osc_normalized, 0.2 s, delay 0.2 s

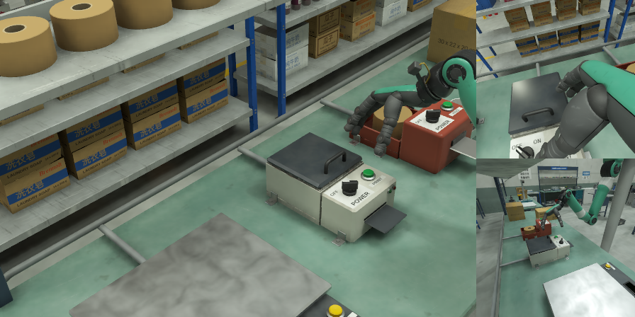R 638 101 143, 16 59 -79, 89 -43 -15, 118, tips 21 -10 153, 30 126 154, 1 132 155. Camera -26 1101 913, 61 -55 -57, -69 -72 -5

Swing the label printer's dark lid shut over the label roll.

[-0.041, -0.032, 0.054, -0.011, -0.064, -0.006, -1.00, 0.000, 0.000, 0.000, 0.000, 0.000, 0.000, 0.000, 0.000, 0.000]
